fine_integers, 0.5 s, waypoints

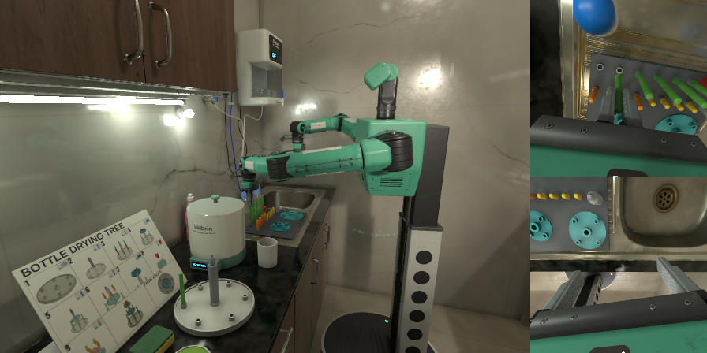R 437 -380 290, 0 0 -100, 0 -100 0, 110. L 664 -90 135, 0 0 -100, -18 -98 0, 11. Base. Camera 357 1268 609, 16 -96 -23, -99 -16 -2
43673,-37974,29044,-31402,-17,33,11000,66385,-8980,13526,31281,-2858,69,1084,0,0,0

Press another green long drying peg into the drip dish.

43651,-37945,29061,-31415,-16,7,11000,61466,-206,20660,31283,-2860,42,0,1,0,-1
